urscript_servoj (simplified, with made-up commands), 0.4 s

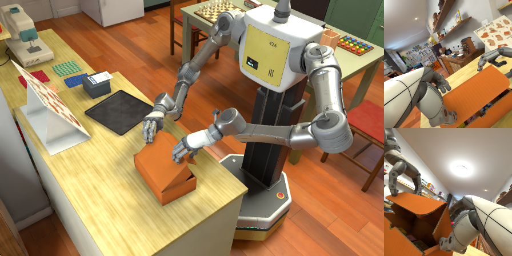R joints 11 30 -33 103 -19 -7 65, 644 -112 111, 58 56 -59, 63 16 76, 50, tips 14 21 134, 26 89 135, 7 87 135, -11 44 71. L joints 76 56 -100 121 7 -49 110, 629 65 160, 22 -25 -94, -92 27 -28, 52, tips 13 -19 134, 25 -86 135, 6 -89 135, -11 -87 131. Torso joints 790. Camera 1231 710 1096, -52 -53 -67, -74 68 4
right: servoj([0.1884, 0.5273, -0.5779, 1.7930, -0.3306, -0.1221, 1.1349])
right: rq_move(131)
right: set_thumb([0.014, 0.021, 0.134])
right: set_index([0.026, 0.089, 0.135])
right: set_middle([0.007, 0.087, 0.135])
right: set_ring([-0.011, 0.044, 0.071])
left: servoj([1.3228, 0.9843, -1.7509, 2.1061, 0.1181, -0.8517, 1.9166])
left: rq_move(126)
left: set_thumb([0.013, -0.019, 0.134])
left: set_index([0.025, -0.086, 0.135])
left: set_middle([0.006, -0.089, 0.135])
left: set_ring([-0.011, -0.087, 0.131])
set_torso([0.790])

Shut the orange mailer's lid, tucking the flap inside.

right: servoj([0.1843, 0.5165, -0.5745, 1.7761, -0.3342, -0.1098, 1.1269])
right: rq_move(76)
right: set_thumb([0.010, -0.003, 0.133])
right: set_index([0.026, 0.085, 0.136])
left: servoj([1.2090, 0.8944, -1.7215, 2.0450, -0.1802, -0.9479, 1.9878])
left: rq_move(166)
left: set_thumb([0.014, -0.027, 0.134])
left: set_index([0.024, -0.078, 0.135])
left: set_middle([0.006, -0.082, 0.135])
left: set_ring([-0.011, -0.078, 0.131])
